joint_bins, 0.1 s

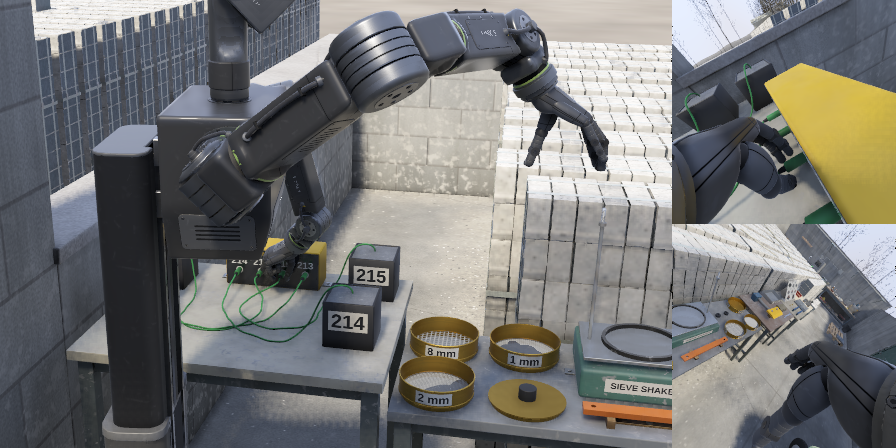R joints 135 30 -116 95 95 -67 63, 560 -97 537, 0 0 -100, 100 0 0, 81, tips 13 -10 103, 18 89 104, 3 90 105, -11 90 102, -24 88 86. L joints -15 89 -60 87 -112 53 15, 68 632 45, 4 28 -96, 99 -15 0, 20, tips 8 -23 104, 20 -56 106, 5 -55 105, -8 -34 50, -18 -34 45. Torso joints 886. Base. Camera 264 -1375 867, -3 95 -32, 100 3 1

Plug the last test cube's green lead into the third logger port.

128 128 128 128 128 128 128 255 128 128 128 128 128 128 128 128 128 128 128 128 128 128 128 128 128 128 128 128 128 128 77 128 128 128 128 128 128 128 131 128 128 128 129 128 128 128 128 128 128 128
